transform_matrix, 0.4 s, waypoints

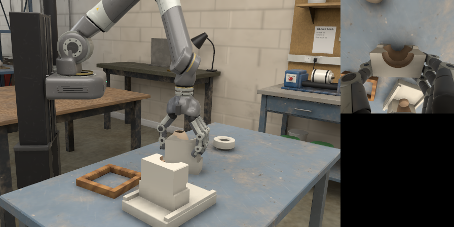R 436 -273 91, 0 -1 -100, 89 -45 1, 109, tips 0 -67 177, 30 65 178, 0 65 178, -30 50 178. Base. Camera 242 -1331 459, 14 96 -23, 99 -13 3
matrix: 0.454 0.891 0.003 0.436 0.891 -0.454 -0.006 -0.273 -0.004 0.005 -1.000 0.091; gripper: 0.109; thumb: 0.000 -0.067 0.177; index: 0.030 0.065 0.178; middle: 0.000 0.065 0.178; ring: -0.030 0.050 0.178
base: 0.000 0.000 0.000

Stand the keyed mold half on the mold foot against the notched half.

matrix: 0.453 0.892 0.000 0.436 0.892 -0.453 -0.004 -0.274 -0.004 0.001 -1.000 0.096; gripper: 0.093; thumb: 0.000 -0.044 0.175; index: 0.030 0.047 0.178; middle: 0.000 0.045 0.178; ring: -0.030 0.046 0.177
